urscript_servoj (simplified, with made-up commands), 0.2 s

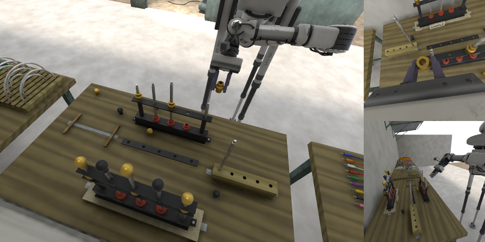R joints -60 108 71 143 110 85 -90, 659 -76 1104, 71 1 -70, 1 -100 -1, 32. Torso joints 664. Base. Camera 1213 -74 1556, -61 -15 -78, -31 95 5
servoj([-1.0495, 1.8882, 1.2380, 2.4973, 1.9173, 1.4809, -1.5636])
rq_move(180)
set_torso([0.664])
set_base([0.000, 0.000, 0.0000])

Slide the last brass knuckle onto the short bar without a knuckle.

servoj([-1.0278, 1.8895, 1.2597, 2.4705, 1.9323, 1.4738, -1.5587])
rq_move(254)
set_base([0.000, 0.000, -0.0004])
